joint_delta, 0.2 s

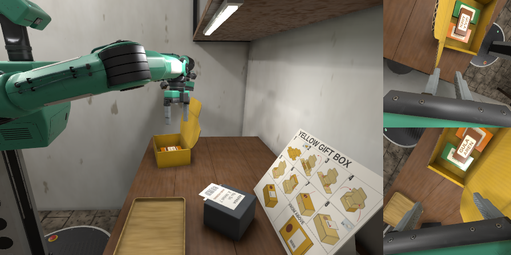R joints 105 25 -100 90 -78 94 -66, 608 -105 1035, -3 -13 -99, 76 64 -11, 104. L joints 107 27 -106 72 120 -91 -42, 673 156 1052, -19 -13 -97, -97 -10 21, 30. Torso joints 606. Base. Camera 454 -936 1277, 24 92 -31, 97 -25 0

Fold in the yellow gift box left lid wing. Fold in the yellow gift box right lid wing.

R513500494417552546606500 L486453492403507464386500 B500500500
